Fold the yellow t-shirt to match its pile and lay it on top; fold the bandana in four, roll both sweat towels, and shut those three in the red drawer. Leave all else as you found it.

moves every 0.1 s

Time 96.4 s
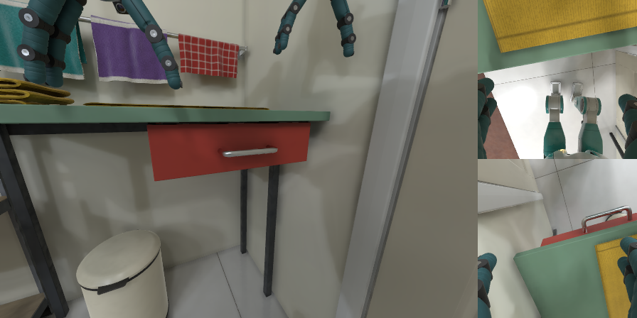C515 R539467343501600500402501481126t500425646i512574647m488574647e498434286 L461488307500600500598500519126t500575645i512426647m488426647e393441279 E490514

hold
R500498500 L500498500
R500494500e500502503 L500494500e500502502
R500488499e500501505 L500489500e501501504
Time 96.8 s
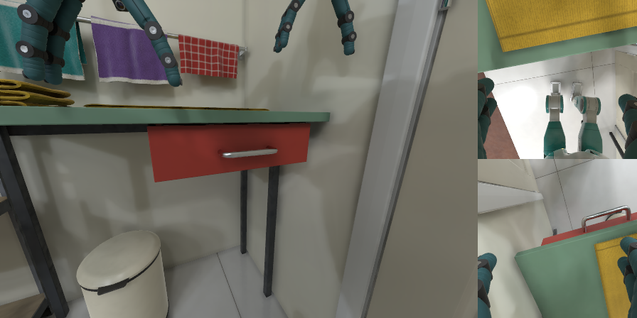C515 R539466343501600500402501481126t500425646i512574647m488574647e498436287 L461487307500600500598500519126t500575645i512426647m488426647e393442279 E490514

R500484500e500495505 L500484500e501496503
R500480500501500500500e501490504 L500480499e502490501
R500475500e503487504 L500476499501500500500e502487501
R500471499e505484504 L500472500e503485501
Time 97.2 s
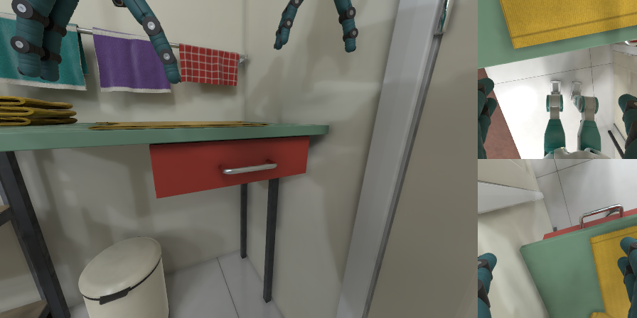C515 R540465343501600501402501481126t500425646i512574647m488574647e499441288 L462486306500600501598500519126t500575645i512426647m488426647e394447279 E490514

R500474500e504482502 L500474500e503484500
R500479500e503481500 L500478500e502483499
R500479500e503480499 L500479500e502482498
R500479500e503480498 L500481500e502484498
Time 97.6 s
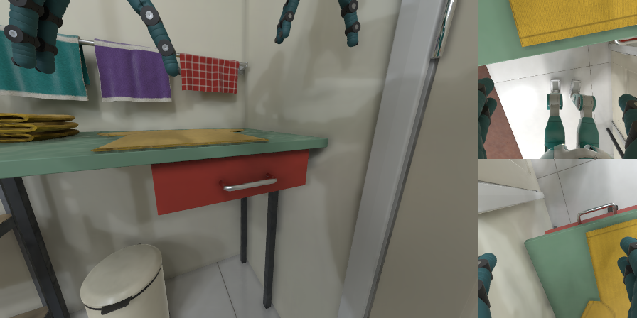C515 R540463342501600501402501481126t500425646i512574647m488574647e500441287 L462484305500600501598500519126t500575645i512426647m488426647e395448278 E490514

R500483499e502483498 L500483500e502486499
R500485499e501484498 L500484500e501486498
R500481500501500500500e502481498 L500481500e501482497
R500479500e502479497 L500480500501500500500e502481496
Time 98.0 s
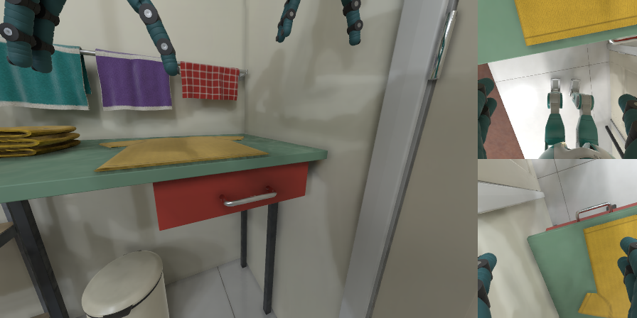C515 R540463340501600502402501481126t500425646i512574647m488574647e501441285 L462484304500600501598500519126t500575645i512426647m488426647e396449276 E490514

R500478499e503478497 L500478499e502479496
R500479499e503479497 L500480499e502479495
R501478499e504477497 L500478500e503478494
R500476500e505475496 L500476500e503476493
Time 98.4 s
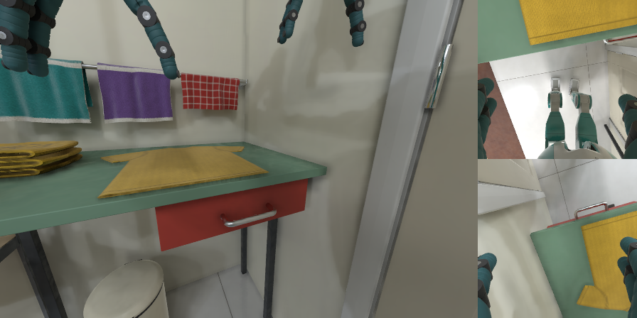C515 R540464338501600502402501481126t500425646i512574647m488574647e503443282 L462486302500600502598500519126t500575645i512426647m488426647e398452273 E490514

R500476500501500501500e506476495 L500476499e503476492
R500479499e506480495 L500480499e503478491
R500481499e506481495 L500482500e504479491
R500482500e507481495 L500482500e504480490
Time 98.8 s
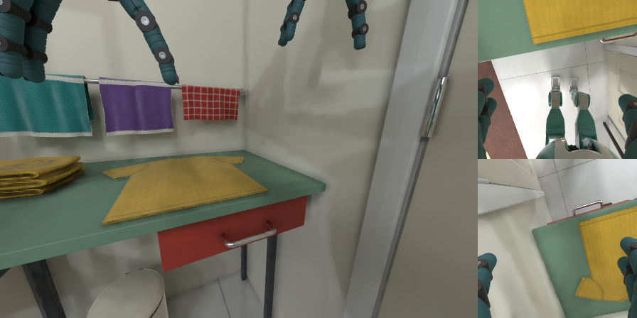C515 R540466337500600502402501481126t500425646i512574647m488574647e506444279 L462488301500600502598500519126t500575645i512426647m488426647e399453268 E490514

R500485501e509483495 L500484500e505482490
R500487501499500500500e511484494 L500486500e506483488
R500492502e513485493 L500492501499500500500e507484486
R500498503499500499500e510491495 Le506492490
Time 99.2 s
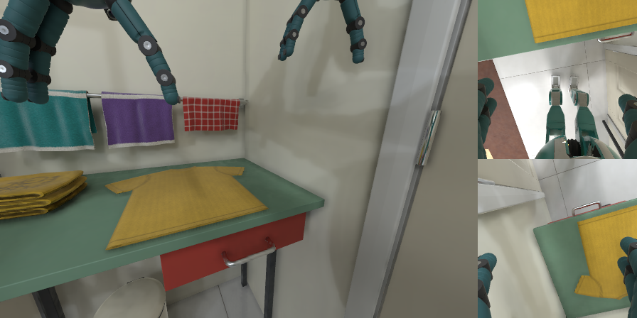C515 R541473337500600501402501481126t500425646i512574647m488574647e511449276 L463494300500600501598500519126t500575645i512426647m488426647e402457262 E490514

R500504503499500499500 L500503502499500500500
R499506503499500500500
L499499501500500500500
hold
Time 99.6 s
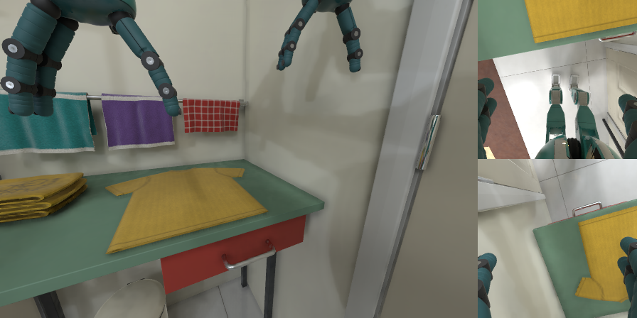C515 R540476338501600500402501481126t500425646i512574647m488574647e512449276 L462497301500600499598500519126t500575645i512426647m488426647e403458261 E490514

hold
E502502
E518515
R500499500 E545536
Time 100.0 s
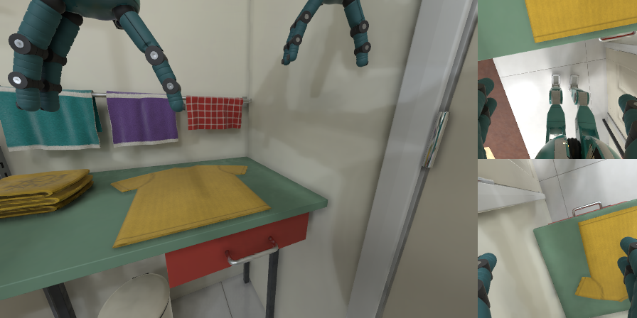C517 R545475336501600500401501485126t500425646i512574647m488574647e514449275 L465496302500600500599500515126t500575645i512426647m488426647e404457265 E492516

E569554
E574559
E557545
hold
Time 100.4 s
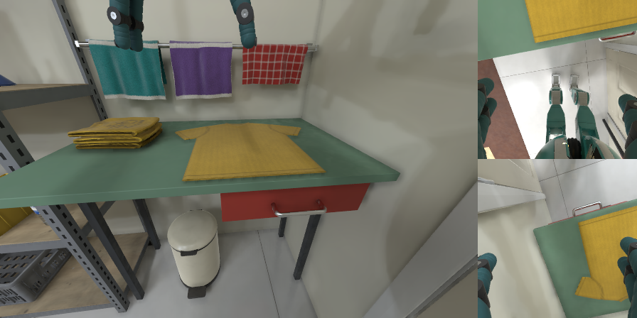C529 R573470320501600500401501513126t500425646i512574647m488574647e527444271 L488491310500600500599500487126t500575645i512426647m488426647e419452292 E508529

hold
hold
hold
hold
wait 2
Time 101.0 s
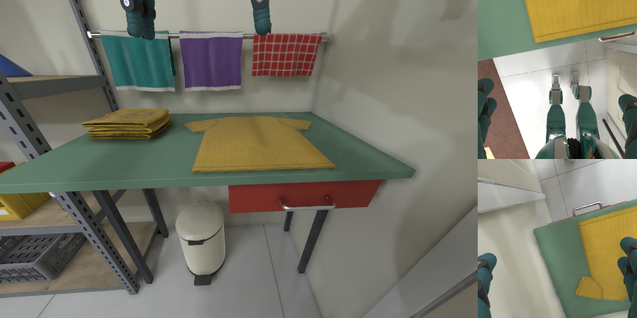C531 R576469319501600500401501516126t500425646i512574647m488574647e528443270 L490490311500600500599500484126t500575645i512426647m488426647e420452294 E510530

B505500503
B515500509
L501500502 B529501517
B542502525
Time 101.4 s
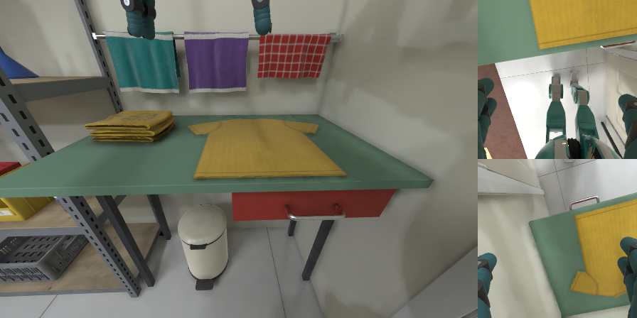C530 R576469318501600500401501516126t500425646i512574647m488574647e528443268 L490490311500600501599501484126t500575645i512426647m488426647e421452293 E510530

B552503530
B558503534
B561503536
B560503537
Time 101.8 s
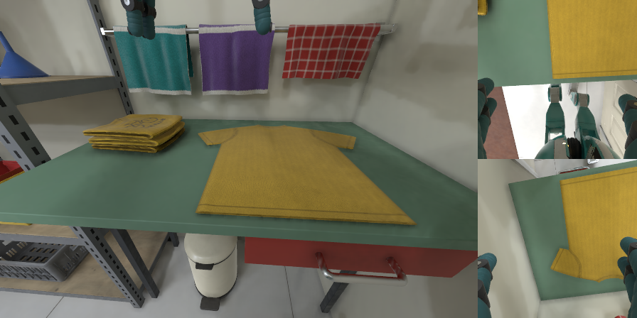C531 R576469318501600500401501516126t500425646i512574647m488574647e528443266 L490490311500600500599500484126t500575645i512426647m488426647e421452292 E510530

R500500500 B557503535
B550502530
B541502524
B528501517
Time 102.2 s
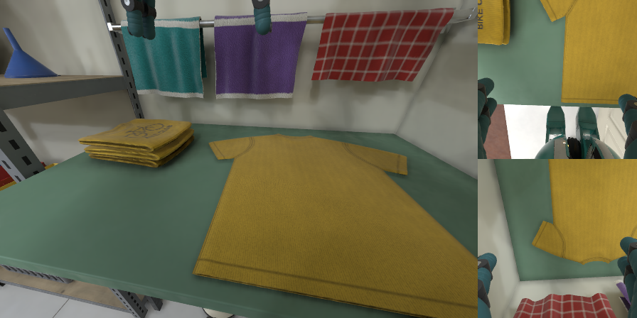C531 R576469319501600499401501516126t500425646i512574647m488574647e528443268 L490490311500600500599500484126t500575645i512426647m488426647e421452292 E510530

B515500509
hold
hold
hold
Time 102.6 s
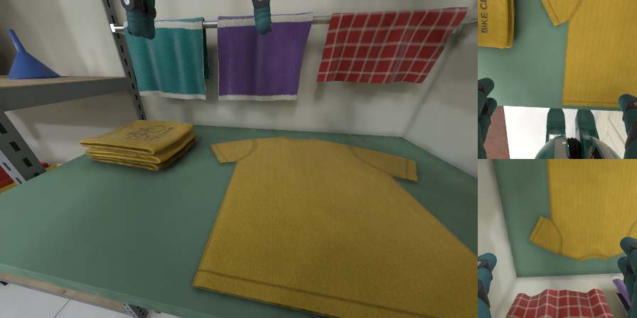C530 R576469318501600500401501516126t500425646i512574647m488574647e528443271 L490490311500600500599500484126t500575645i512426647m488426647e420452294 E510530

hold
hold
hold
hold
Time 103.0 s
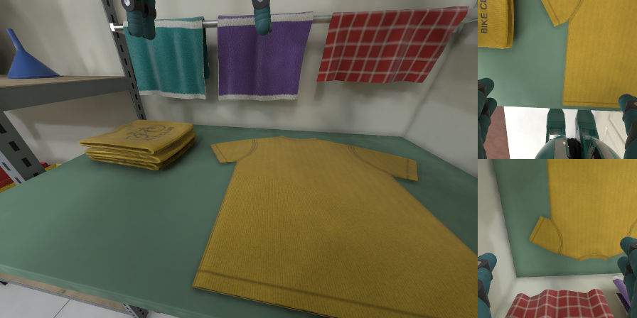C531 R576469319501600500401501516126t500425646i512574647m488574647e528443270 L490490311500600500599500484126t500575645i512426647m488426647e420452294 E510530

hold
hold
hold
R495506498t500508500i500492500m500492500e492500497 L500509507500497500500t500492500i500508500m500508500e499499499
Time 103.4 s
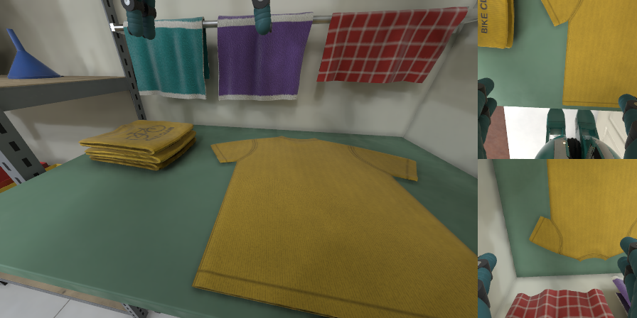C531 R576470318501600500401501516126t500425646i512573647m488573647e528443270 L490490311500600500599500485126t500575646i512426647m488426647e420452294 E510530

R489511495t500512500i500488500m500488500e484499493 L499519515500493500500t500488500i500512500m500512500e498498499
R486512494t500511500i500489500m500489500e481498491 L498522518500492500500t500489500i500511500m500511500
R487512494t500508499i500490499m500490499e482498491 L499522518500492500500t500492500i500511500m500511500
R487513495t500507500i500489500m500489500e483497490 L500522517500492500500t500493500i500511500m500511500
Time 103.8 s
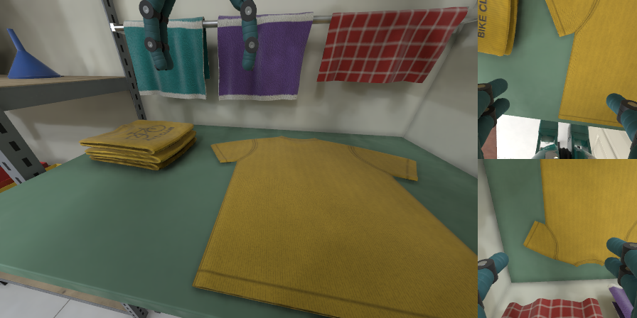C531 R570475316501600500401501516101t500439646i512558647m488558647e521442267 L490500319499600499600501497102t500561646i512442647m488442647e421453294 E510530

R488513495t500506500i500489500m500489500e484497490 L499521517501492500500t500494500i500511500m500511500
R487512494t500506500i500488500m500488500e485497490 L499522517501492499500t500494500i500511500m500511500
R487514494t500507500i500489500m500489500e486497490 L499523517500491499500t500493500i500511500m500511500
R487512495t500508500i500489500m500489500e486496489 L499521518500491500500t500493500i500511500m500511500
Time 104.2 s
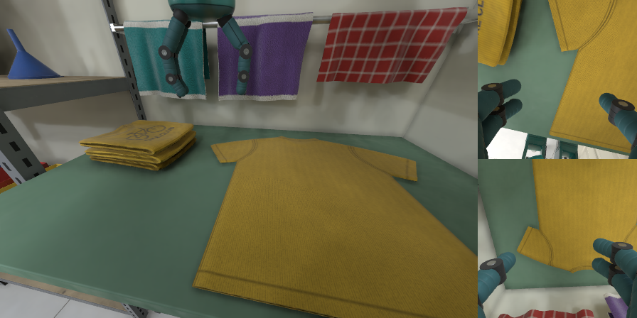C531 R564481314501600500401501516079t500447646i512544647m488544647e514441262 L489510326500600500600500510080t500553646i512456647m488456647e422458295 E510530

R487513495t500508500i500488500m500488500e487496490 L499522517500492500500t500492500i500511500m500511500
R488513495t500509500i500488500m500488500e488497490 L499523517501492500500t500491500i500512500m500512500
R487512494t500509500i500495500m500495500e489496490 L499522517501492500500t500491500i500505500m500505500
R487512494t500509500i500495500m500495500e489495489 L499521517501492500500t500491500i500505500m500505500
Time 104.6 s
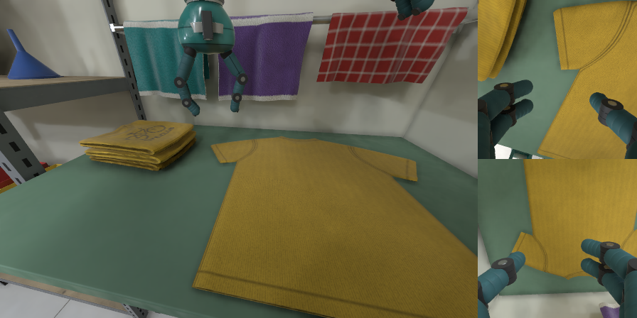C531 R559486311501600500401500516058t500458646i512533647m488533647e508440257 L489519334500600500598500522059t500542646i512466647m488466647e424463296 E510530

R487514494t500511500e490496490 L499523517500492500500t500490500i500504500m500504500
R488513495t500502499i500497499m500497499e491495490 L499521518500492500500t500499499i500503499m500503499
R487512495t500509498i500491498m500491498e492492489 L499521517500492500500t500491498i500509498m500509498
R487513494t500502500i500499500m500499500e493492490 L498523517500492500500t500497500i500501500m500501500
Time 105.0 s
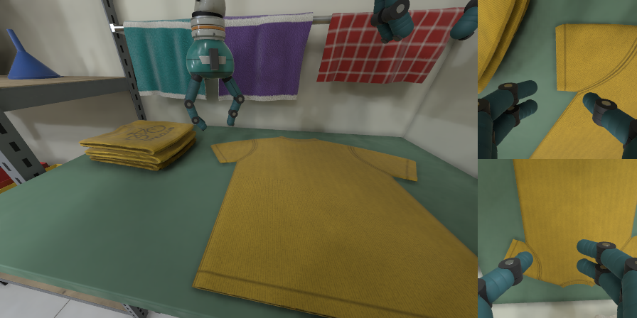C531 R553492309500600500401500516043t500467645i512527646m488527646e504437252 L488529342500600499594500534044t500534645i512473646m488473646e428468297 E510530

R488511495t500509499i500495499m500495499e494492490 L499520516501493500500t500491499i500505499m500505499
R493507497t500501501i500503501m500503501e497495494 L500512510501496500500t500498501i500497501m500497501
R498501499 L500503503t500499500
hold
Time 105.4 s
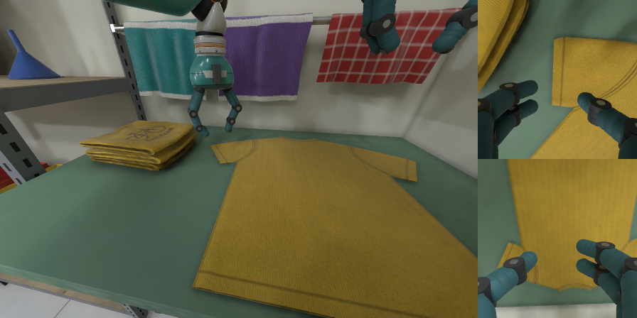C531 R550495308501600501401500516042t500469646i512528647m488528647e502435249 L487534345500600500592500538042t500530645i512471647m488471647e431471298 E510530

R500501500i500502500m500502500
hold
R500500501
R500500503499499500500
R499501507498498500500
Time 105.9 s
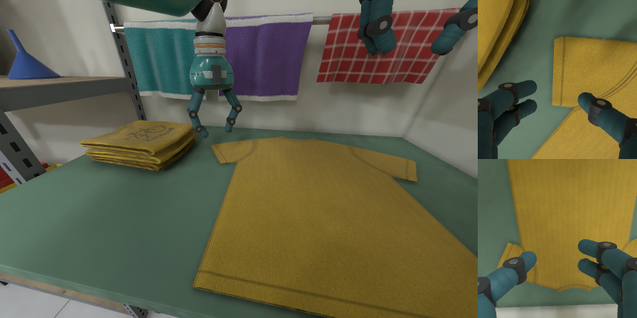C531 R550495308500600500401501515044t500469646i512530647m488530647e503436250 L487534345500600500592500538043t500531645i512470647m488470647e430471298 E510530

R498502511497498500500
R498502514497498499500
R498503516496497499500
R498504518496496499500
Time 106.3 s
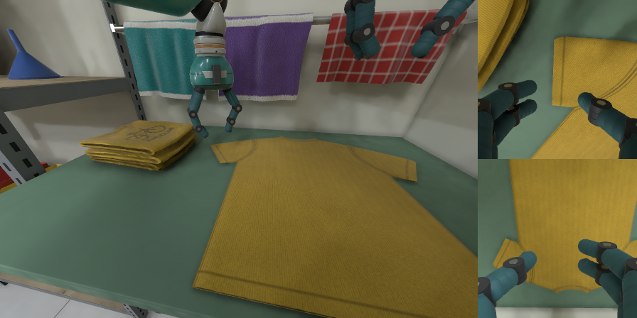C531 R549496314502600495401502511044t500469646i512530647m488530647e507437254 L487534345500600500592500538043t500531645i512470647m488470647e430471297 E510530

R498506520495496498500
R498507521495496497500
R499508521494496497500
R500509520494495497500
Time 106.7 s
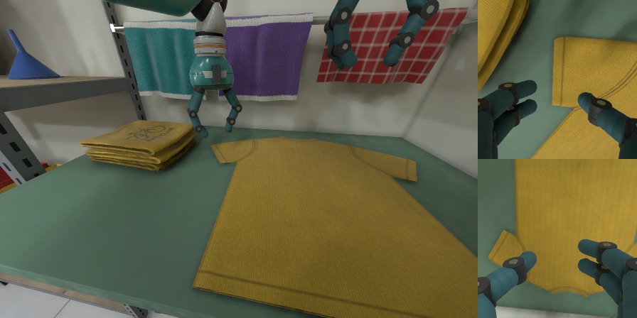C531 R549499322506599487400507505044t500469646i512530647m488530647e514441262 L487534345500600500592500538043t500531645i512470647m488470647e430471297 E510530

R500511519494495496500
R501512518495495495500
R502513516495496495500
R502514513495496495500
